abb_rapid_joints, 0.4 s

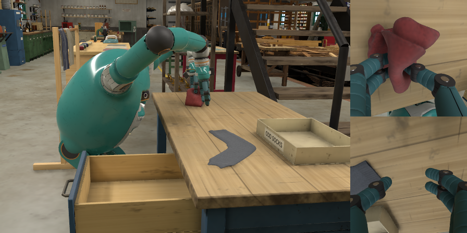R joints 153 78 -100 124 -70 77 157, 448 -155 929, 16 4 -99, -11 99 3, 51, tips 0 -35 145, 12 33 146, -12 33 146. L joints 116 101 -64 138 -67 75 -13, 381 202 898, 10 -27 -96, 18 -94 28, 7, tips 0 -1 142, 12 -25 146, -12 -24 146. Torso joints 319. Base. Camera 484 -1645 1240, -11 96 -25, 99 12 2
T_ROB_R: MoveAbsJ [153.5,78.0,-100.4,123.8,-70.1,77.5,157.3], vmax, fine, tool0;
T_ROB_R: g_MoveTo 50.5;
T_ROB_R: Set_thumb [0.0,-34.5,145.5];
T_ROB_R: Set_index [11.5,32.9,146.4];
T_ROB_R: Set_middle [-11.5,33.3,146.3];
T_ROB_L: MoveAbsJ [116.0,100.6,-63.7,137.6,-66.5,75.0,-12.9], vmax, fine, tool0;
T_ROB_L: g_MoveTo 6.5;
T_ROB_L: Set_thumb [0.0,-1.0,142.4];
T_ROB_L: Set_index [11.5,-25.3,145.7];
T_ROB_L: Set_middle [-11.5,-24.0,145.7];
Set_torso [319.4];
Set_base [0.0,0.0,0.0];

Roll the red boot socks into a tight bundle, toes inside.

T_ROB_R: MoveAbsJ [153.3,78.0,-100.4,123.9,-70.2,77.3,157.3], vmax, fine, tool0;
T_ROB_R: g_MoveTo 50.7;
T_ROB_R: Set_thumb [0.0,-34.2,145.4];
T_ROB_R: Set_index [11.5,32.5,146.5];
T_ROB_R: Set_middle [-11.5,33.4,146.2];
T_ROB_L: MoveAbsJ [123.7,76.7,-70.1,131.1,-73.7,90.2,-1.9], vmax, fine, tool0;
T_ROB_L: g_MoveTo 0.0;
T_ROB_L: Set_thumb [0.0,-19.6,130.3];
T_ROB_L: Set_index [11.5,-6.3,139.7];
T_ROB_L: Set_middle [-11.5,-5.0,139.7];
Set_torso [320.3];
Set_base [-0.1,0.0,0.0];
